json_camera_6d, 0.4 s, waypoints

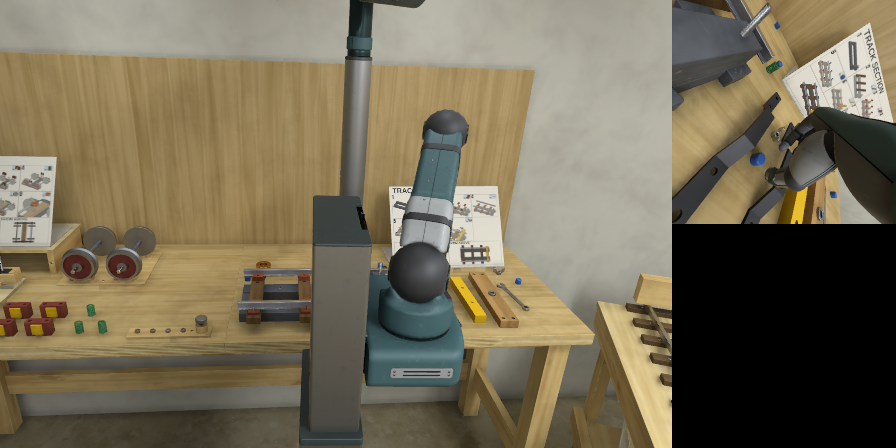R 299 202 1490, 26 89 38, -9 -37 92, 18, tips 15 24 124, 15 69 125, 6 44 74. Base. Camera 781, 4 -93 -37
{"arm": {"position": [0.299, 0.202, 1.490], "rotation": [-0.960, 0.278, 0.021, -0.087, -0.370, 0.925], "gripper": 0.018, "thumb": [0.015, 0.024, 0.124], "index": [0.015, 0.069, 0.125], "middle": [0.006, 0.044, 0.074]}, "base": [0.000, 0.000, 0.000]}

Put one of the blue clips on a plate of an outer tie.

{"arm": {"position": [0.293, 0.233, 1.502], "rotation": [-0.960, 0.281, 0.013, -0.095, -0.370, 0.924], "gripper": 0.018, "thumb": [0.015, 0.024, 0.124], "index": [0.016, 0.069, 0.125], "middle": [0.006, 0.044, 0.074]}, "base": [0.000, 0.000, 0.000]}
